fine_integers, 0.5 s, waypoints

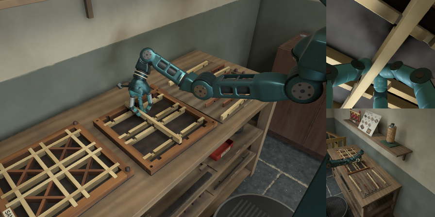R 609 237 56, -14 3 -99, -2 -100 -2, 6, tips 0 -22 152, 5 3 149, -5 3 149. Base. Camera -98 803 745, 57 -56 -60, -70 -71 0
60935,23651,5600,-31097,283,2129,617,0,-2168,15199,534,308,14921,-547,316,14868,0,0,0

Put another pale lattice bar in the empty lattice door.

60951,23657,4621,-31175,284,2129,857,0,32,14052,-1667,-992,13124,1556,-886,13213,0,0,-3
